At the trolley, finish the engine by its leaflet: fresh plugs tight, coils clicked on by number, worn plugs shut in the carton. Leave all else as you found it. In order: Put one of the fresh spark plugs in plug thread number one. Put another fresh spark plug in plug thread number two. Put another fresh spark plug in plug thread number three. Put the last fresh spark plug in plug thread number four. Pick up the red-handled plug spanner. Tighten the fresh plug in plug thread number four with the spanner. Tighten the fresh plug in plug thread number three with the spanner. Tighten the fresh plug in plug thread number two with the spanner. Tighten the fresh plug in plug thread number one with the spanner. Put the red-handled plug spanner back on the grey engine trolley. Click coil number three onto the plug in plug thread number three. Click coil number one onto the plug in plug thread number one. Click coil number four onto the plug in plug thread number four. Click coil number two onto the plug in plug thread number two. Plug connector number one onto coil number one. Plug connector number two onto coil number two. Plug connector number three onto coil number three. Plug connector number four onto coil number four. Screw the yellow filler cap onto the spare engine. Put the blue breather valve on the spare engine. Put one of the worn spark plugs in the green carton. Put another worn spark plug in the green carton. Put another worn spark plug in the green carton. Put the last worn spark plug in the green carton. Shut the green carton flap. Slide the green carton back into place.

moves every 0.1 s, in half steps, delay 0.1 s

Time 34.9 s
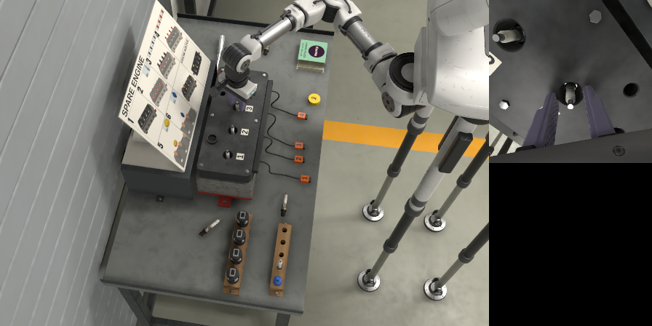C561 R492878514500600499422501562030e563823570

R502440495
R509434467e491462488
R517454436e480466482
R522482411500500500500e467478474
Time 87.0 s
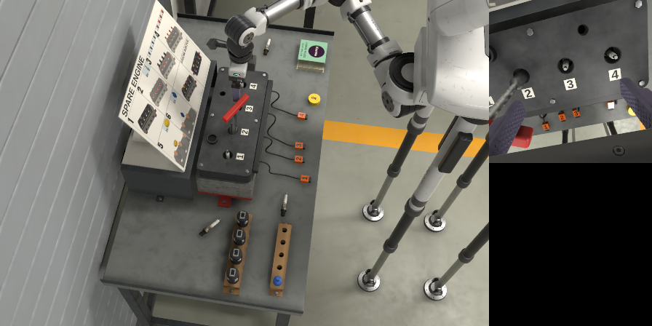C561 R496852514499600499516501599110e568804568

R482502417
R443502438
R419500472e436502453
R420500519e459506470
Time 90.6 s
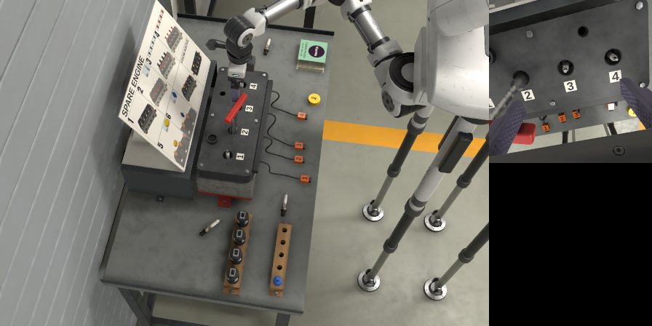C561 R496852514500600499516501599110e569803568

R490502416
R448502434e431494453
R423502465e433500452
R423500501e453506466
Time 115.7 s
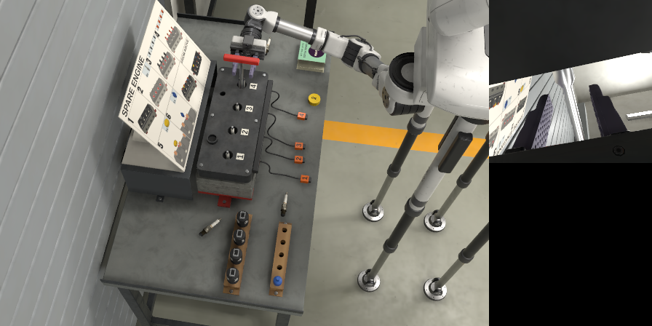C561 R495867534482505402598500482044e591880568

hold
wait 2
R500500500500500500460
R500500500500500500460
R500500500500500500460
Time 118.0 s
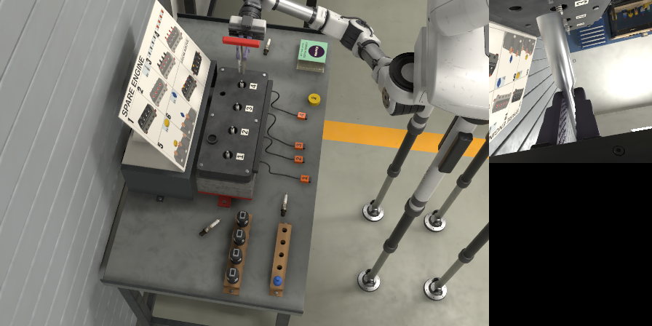C561 R495849539484522404599500483011e588863576

R497556578562498490500e494416517
R498556582562498490500
R499556584564498489500
R496556582565498491500
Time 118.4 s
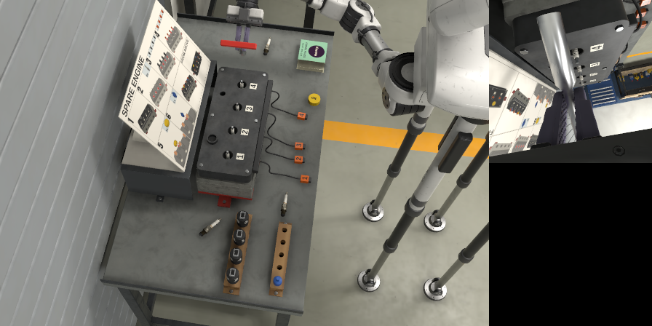C561 R494860555488562422599500485011e586846579

R496554582563498492500
R497552584563498492500e492448501
R498552586563498492500
R495552585563498492500
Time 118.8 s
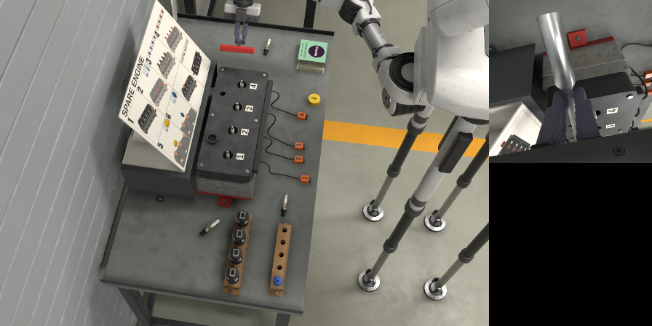C561 R494871572494590458599500486011e584835580

R483562581559498493500
R470576575551498494500
R457586557537498497500e456512484
R447592537523500498500
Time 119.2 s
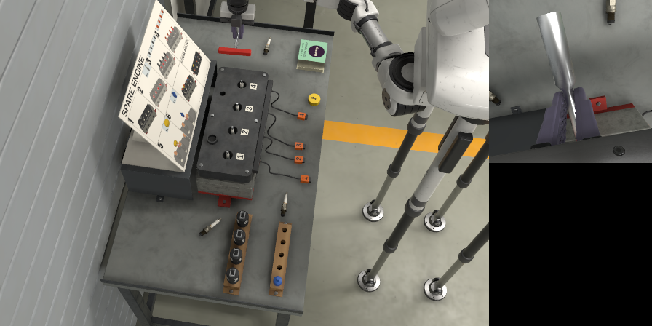C561 R491884589501600498599499487011e580831578

R439592520511500500500
R438594510
R445588506e437544462
R456580503e444536463
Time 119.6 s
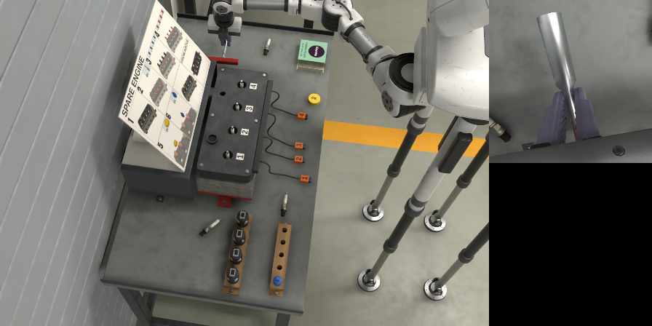C561 R479903595502600509599499487011e567838572

R475564501
R490550497
R497528497
R499510496
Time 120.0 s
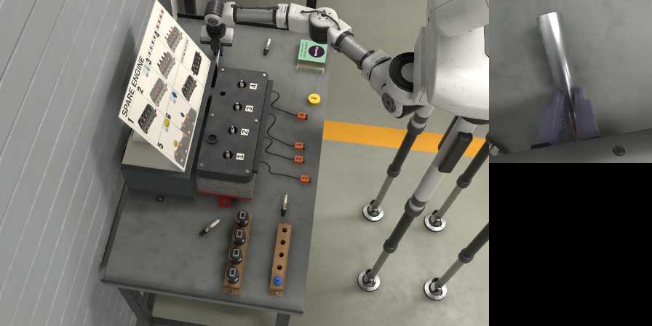C561 R473916596502600509599500488011e559844567

hold
hold
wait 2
R500500500500500500529
hold
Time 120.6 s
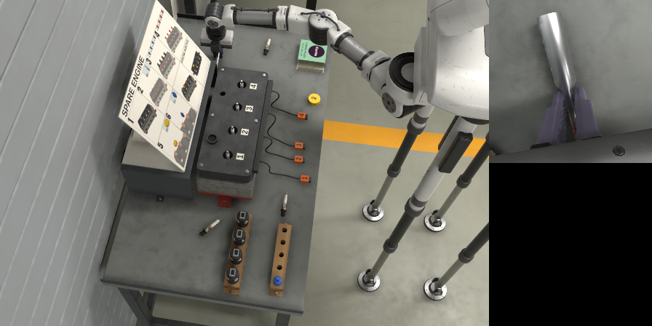C561 R473918596501600509599500488011e559845567

hold
hold
hold
hold
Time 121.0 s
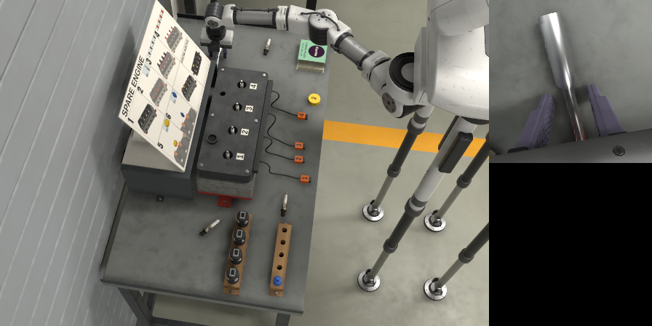C561 R473918596501600509599500488040e559845566

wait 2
R499468498500500500506
R499432498
R500400500e511448511
R502390499e503442509
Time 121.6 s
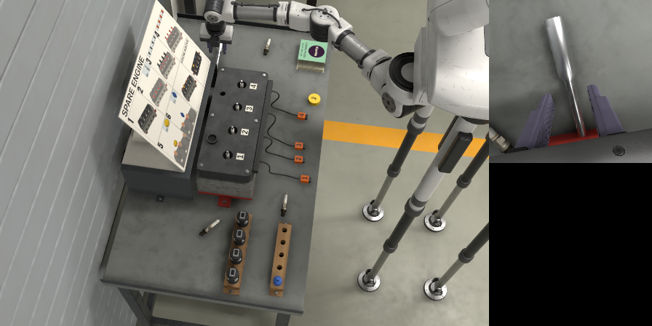C561 R473909596501600509599500488040e559842567

R500386500e502440506
R500386500e502440499
R500384500
R502386495499496498500
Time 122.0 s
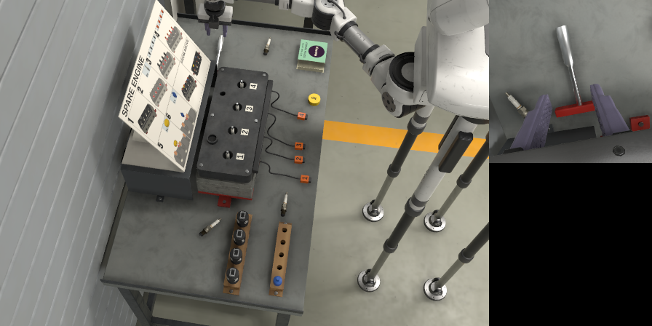C561 R473885596501600509599500488046e560830569

R503392473499486498500
R507406450499474498500e513450501
R511436421499458496500e524460508
R514466401498446494500
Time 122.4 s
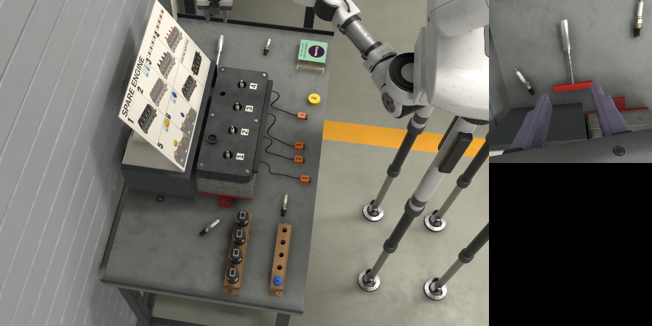C561 R475863586501600509600499506046e563817569

R514494388496440495500
R515506386496440495500
R516510383496438495500e508504505
R516510383498438494500e500502500
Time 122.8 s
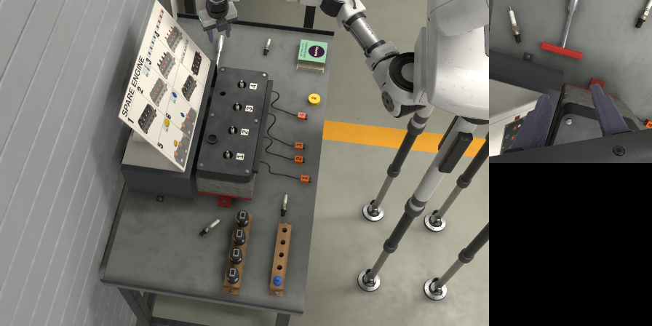C561 R477862566500600507591497542046e566818571

R516512383498438494500e492504496
R514512384496438495500e485508493
R514510384496438495500e481506490
R515510386496438495500e476510488
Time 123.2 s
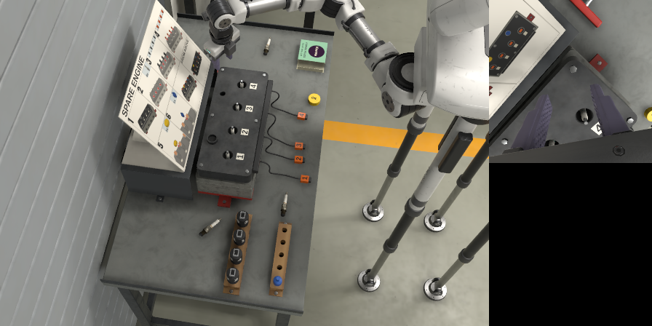C561 R481864542500600506564495577046e565818570

R516510383497438497500e470510483
R517510385497440497500e467510480
R516510383499440496500e461508474
R515508386499438496500e457506469
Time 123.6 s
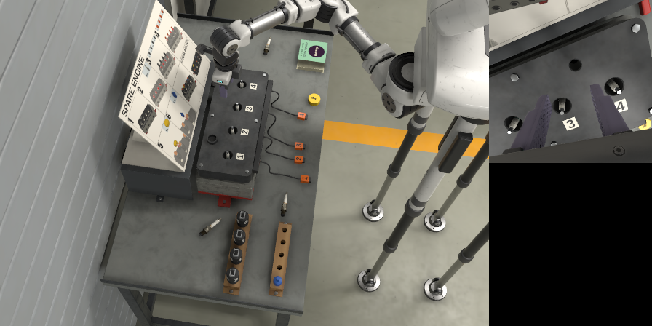C561 R484866519500600505525495597046e559820567

R515510386497438497500e455506465
R515510386497438497500
R517510385497440497500
R517508385497440499500e446508447
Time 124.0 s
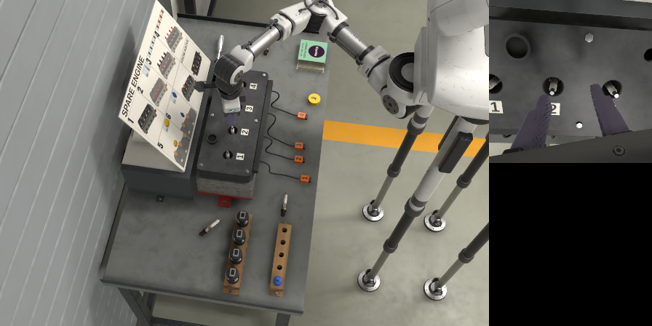C561 R488868495501600503480497598046e550821560

R515508386497438499500e447506443
R517508385497438499500e447504437
R517510385497440499500e447508432
R515510386497440499500e450508429
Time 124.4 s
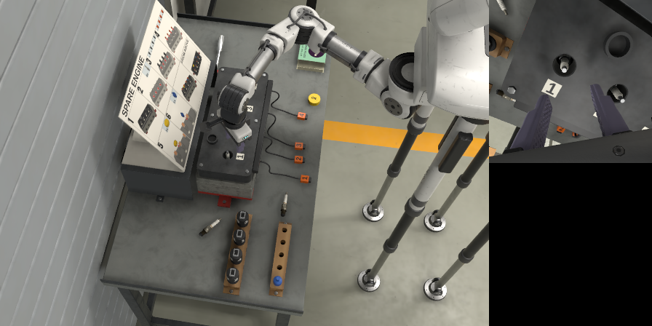C561 R491870471500600502440499580046e539823548

R515508386497438499500e452506424
R515510386497438499500e454508417
R516518387498440501500e460508417
R516532394498444501500
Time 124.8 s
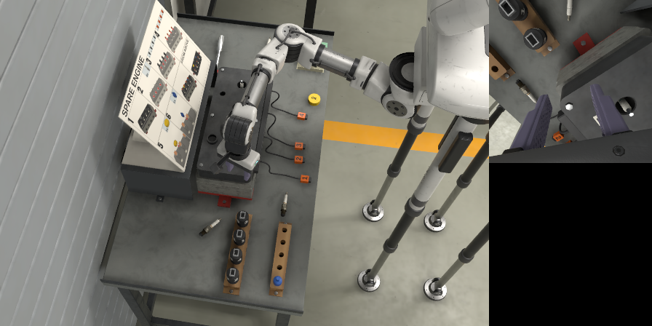C561 R494872447501600501412500547046e529824532

R514556412498452501500
R509578433498464501500
R505588462498480501500e490542472
R501578485500492500500
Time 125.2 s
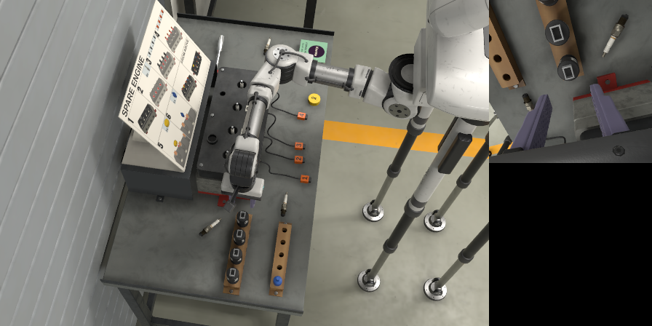C561 R497885431500600500401500517046e523830518

R499548498
hold
R500500500498500501500
hold
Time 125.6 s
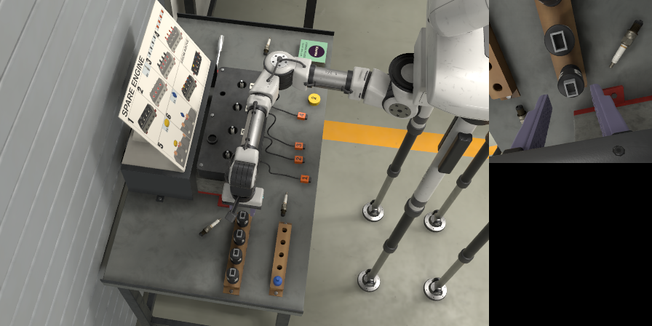C561 R497893430501600500401501515046e522835516

R500504500
R498528501
R498552501
R500564500e503530501
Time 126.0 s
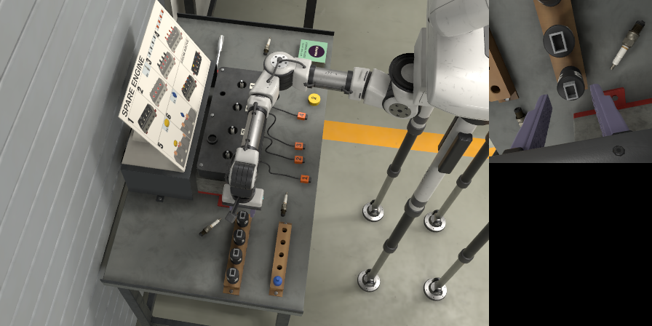C561 R497896430501600500401501515046e522837517

R501562502e503524503
R501538502
R500516500
hold
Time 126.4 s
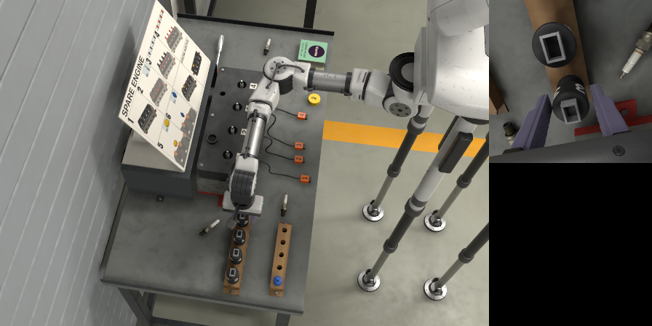C561 R497906430501600500401501515046e523842517

R500500500
R500498500500500500460
R500498500500500500460
R500500500500500500460
hold
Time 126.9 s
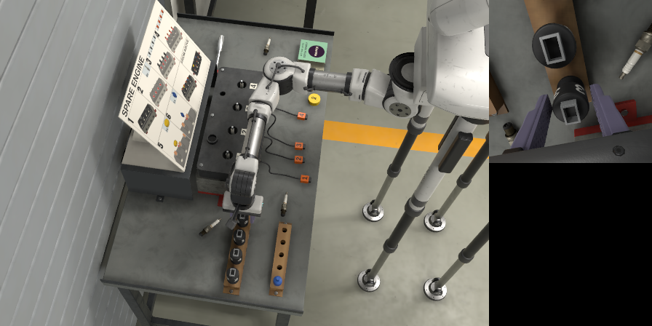C561 R497906430501600500401501515046e523842516

hold
R500500500500500500464
hold
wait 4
R500470500
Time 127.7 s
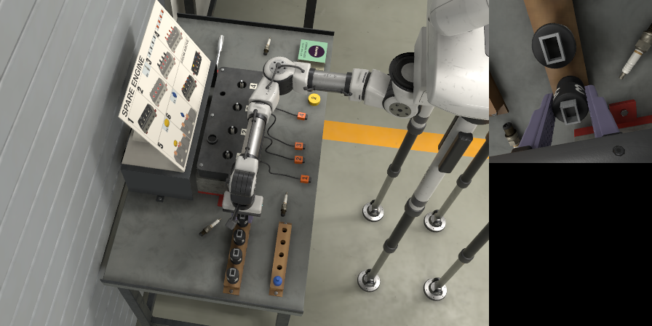C561 R497907430501600500401501515035e523842517

R500438500
R500408500
R501396502e496446501
R500392504
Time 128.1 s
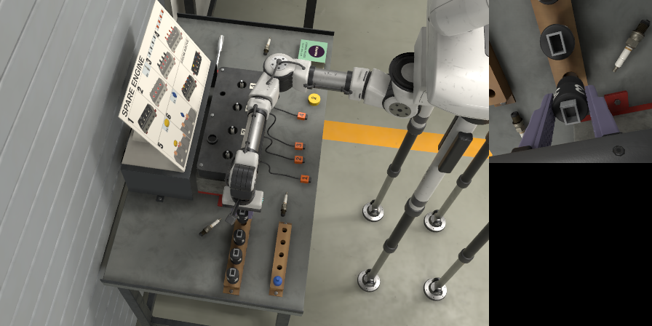C561 R497896430500600500401500515035e523837517

R500394511
R499402530e509452524
R498410552e517450541
R496432576
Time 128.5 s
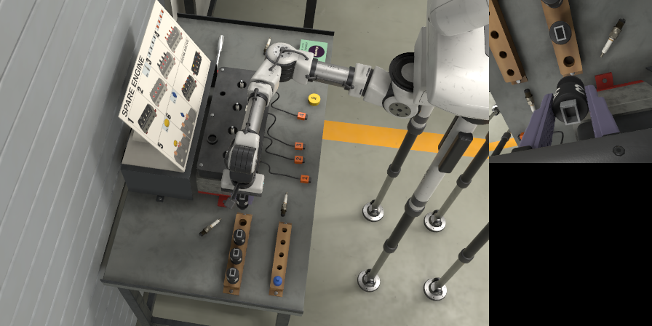C561 R497874433500600499401500515035e523827519

R496454591
R493468603e540484583
R494478605500500500500e548466584
R495482606e554466582
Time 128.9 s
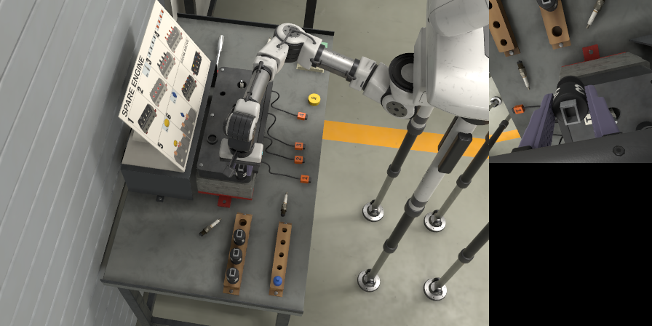C561 R496863450500600499401500515035e529821533

R495482606e554482576
R493480607e551498568
R493482607e553496563
R494482605e563472560
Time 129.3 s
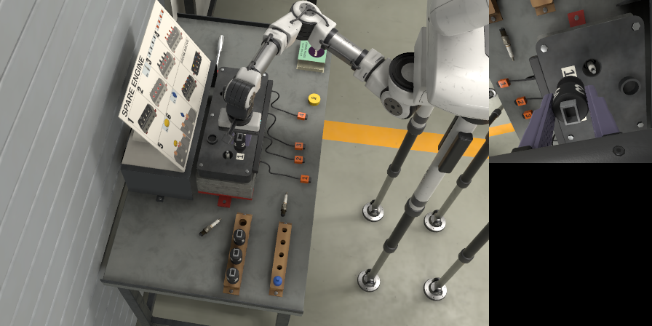C561 R494859472500600499401500515035e541817549

R494480605e566468557
R495480606e559484549
R495482606e553502544
R494488605e551506541
